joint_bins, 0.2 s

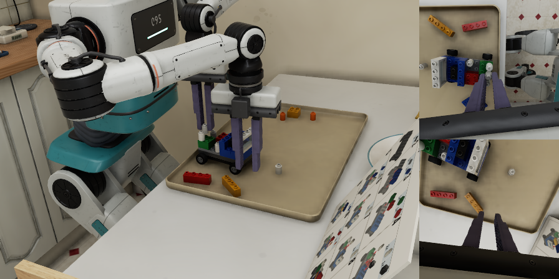R joints 93 46 -87 103 -87 94 -37, 459 -214 836, 0 0 -100, 100 6 0, 24. L joints 111 -1 -99 104 109 -76 15, 301 -77 844, 0 0 -100, -100 -6 0, 14. Torso joints 237. Base. Camera 744 -976 1310, -39 80 -45, 91 40 -7

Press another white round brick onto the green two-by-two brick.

128 128 128 128 128 128 128 49 126 127 126 128 126 129 128 1 128 128 128 128
